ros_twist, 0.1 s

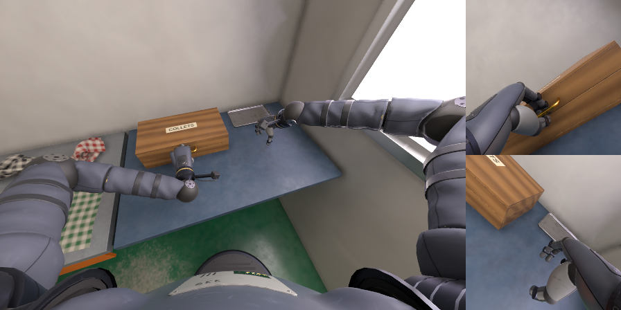R 623 -139 94, 0 0 -100, 90 44 0, 57, tips 15 11 124, 24 83 125, 6 83 125, -10 41 66, -21 39 59. L 551 197 68, 68 22 -70, -67 -22 -71, 0, tips 15 -40 124, 24 -55 125, 6 -53 124, -10 -43 56, -22 -42 51. Base. Head 0 52. Camera 126 0 593, 62 0 -78, 0 -100 0

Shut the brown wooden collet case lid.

right_twist: {linear: {x: 0.000, y: 0.000, z: 0.000}, angular: {x: 0.00, y: 0.00, z: 0.00}}
right_gripper: {position: 0.056}
right_thumb: {thumb_x: 0.000, thumb_y: 0.000, thumb_z: 0.000}
right_index: {index_x: 0.000, index_y: 0.000, index_z: 0.000}
right_middle: {middle_x: 0.000, middle_y: 0.000, middle_z: 0.000}
right_ring: {ring_x: 0.000, ring_y: 0.000, ring_z: 0.000}
right_little: {little_x: 0.000, little_y: 0.000, little_z: 0.000}
left_twist: {linear: {x: 0.000, y: 0.000, z: 0.000}, angular: {x: 0.00, y: 0.00, z: 0.00}}
left_gripper: {position: 0.015}
left_thumb: {thumb_x: -0.002, thumb_y: 0.023, thumb_z: 0.000}
left_index: {index_x: 0.000, index_y: -0.012, index_z: 0.000}
left_middle: {middle_x: 0.000, middle_y: -0.013, middle_z: 0.000}
left_ring: {ring_x: 0.010, ring_y: 0.020, ring_z: 0.010}
left_little: {little_x: 0.005, little_y: 0.027, little_z: 0.026}
cmd_vel: {linear: {x: 0.000, y: 0.000}, angular: {z: 0.00}}
head: {pan: 0.00, tilt: 0.00}
